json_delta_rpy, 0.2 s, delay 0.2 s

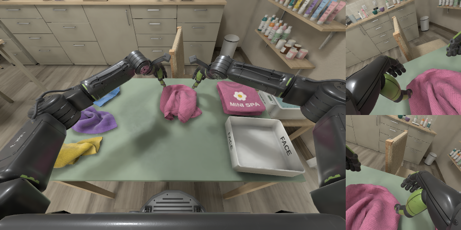R 648 -113 91, 16 32 -93, 98 -16 11, 48, tips 15 16 124, 21 79 125, 4 79 125, -13 79 121, -28 81 109. L 662 43 92, 8 -34 -94, -100 1 -9, 48, tips 15 -16 124, 21 -79 125, 4 -79 126, -12 -79 122, -28 -81 109. Base. Head 0 52. Camera 99 -1 520, 61 0 -79, 0 -100 0

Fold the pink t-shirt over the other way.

{"right": {"position": {"x": 0.7, "y": 0.8, "z": -2.3}, "rotation": {"roll": 1.8, "pitch": 0.1, "yaw": -4.6}, "grip": 0.47, "thumb": {"thumb_x": 0.0, "thumb_y": -3.1, "thumb_z": 0.2}, "ring": {"ring_x": 0.0, "ring_y": -1.5, "ring_z": 0.1}}, "left": {"position": {"x": 2.0, "y": -1.4, "z": -3.0}, "rotation": {"roll": -1.7, "pitch": 0.2, "yaw": 2.6}, "grip": 0.47, "thumb": {"thumb_x": 0.1, "thumb_y": 3.4, "thumb_z": 0.0}}}
